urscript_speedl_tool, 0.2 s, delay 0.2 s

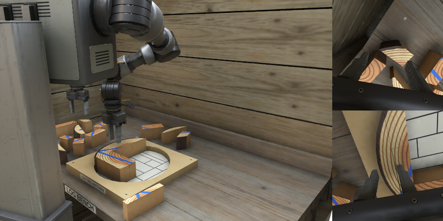R -222 462 1133, 0 100 0, 72 0 -69, 39. L -470 447 1480, 0 100 0, 94 0 -33, 76. Base. Camera 556, 0 29 96, 100 1 0

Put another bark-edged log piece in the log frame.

speedl(in_tool([0.276, 0.031, -0.001, -0.01, -0.01, 0.12]), a=5) # right
rq_move(136) # right
speedl(in_tool([0.000, 0.000, 0.000, 0.00, 0.00, 0.00]), a=5) # left
rq_move(80) # left
set_base([0.000, 0.000, 0.00])
